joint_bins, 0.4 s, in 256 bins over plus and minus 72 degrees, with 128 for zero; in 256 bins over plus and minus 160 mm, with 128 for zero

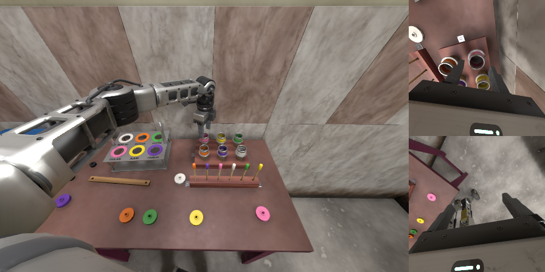R joints 105 101 -93 129 -85 101 -132, 271 -400 1053, 0 0 -100, -34 -94 0, 110. L joints 82 19 -91 53 -94 83 -67, 581 156 930, 0 0 -100, 98 -21 0, 56. Torso joints 463. Base. Camera 120 23 1341, 70 21 -68, 28 -96 0

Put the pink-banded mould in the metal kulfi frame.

128 128 128 128 128 128 128 255 127 128 128 127 128 127 128 130 128 128 128 128
